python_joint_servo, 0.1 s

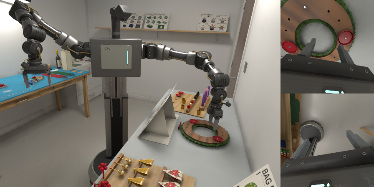R joints -13 129 5 133 -56 20 145, 344 -452 315, 0 0 -100, 0 -100 0, 110. L joints 85 59 -106 67 -70 5 1, 514 577 90, 1 1 -100, 99 -16 1, 67. Torso joints 835. Base. Camera 1397 -44 645, -92 16 -35, 16 99 3
right.servo_j([-0.222, 2.244, 0.093, 2.321, -0.979, 0.352, 2.539])
right.gripper.move(0.110)
left.servo_j([1.483, 1.027, -1.856, 1.177, -1.214, 0.085, 0.010])
left.gripper.move(0.067)
torso.move(0.835)
base.move(0.000, 0.000, 0.000)

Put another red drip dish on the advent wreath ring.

right.servo_j([-0.222, 2.243, 0.092, 2.320, -0.979, 0.351, 2.539])
left.servo_j([1.470, 1.188, -1.818, 1.452, -1.231, 0.004, 0.117])
left.gripper.move(0.070)
